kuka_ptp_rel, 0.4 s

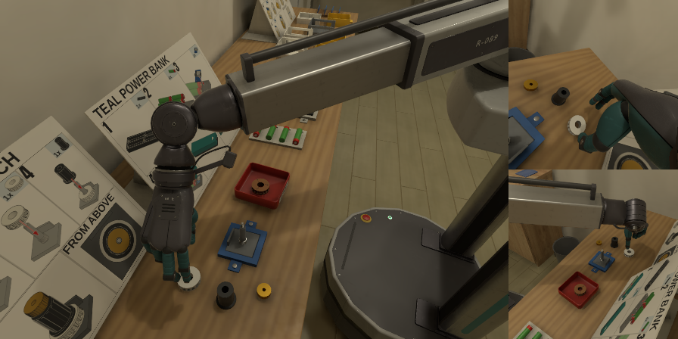R joints -45 81 274 36 -69 -75, 519 629 881, 0 -1 -100, -36 93 -1, 58, tips 15 11 122, 24 84 123, 6 84 123, -9 32 79, -18 32 70. Torso joints 697. Camera 294 843 1358, 30 -67 -68, -91 -42 1

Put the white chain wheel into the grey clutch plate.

PTP_REL {A1 -0.19, A2 -1.99, A3 10.2, A4 0.36, A5 1.14, A6 -1.45}
GRIP(58.4)
